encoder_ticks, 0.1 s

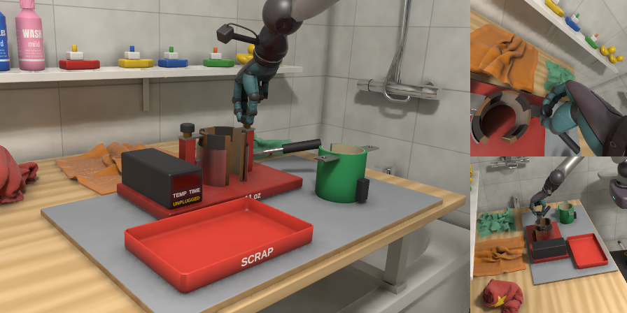R joints -27 38 1 85 -43 36 73, 625 220 158, -1 0 -100, 97 -25 -1, 21, tips 16 28 124, 24 64 125, 6 65 125, -10 41 59, -22 40 54. Torso joints 685. Camera -112 792 324, 78 -57 -26, -59 -81 4
1743,2477,2055,3016,1558,2462,2875,21,16,28,124,24,64,125,6,65,125,-10,41,59,-22,40,54,685

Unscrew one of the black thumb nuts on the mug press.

1967,2465,2270,3066,1602,2307,2466,7,15,44,119,23,57,123,6,57,123,-10,41,57,-21,41,53,685
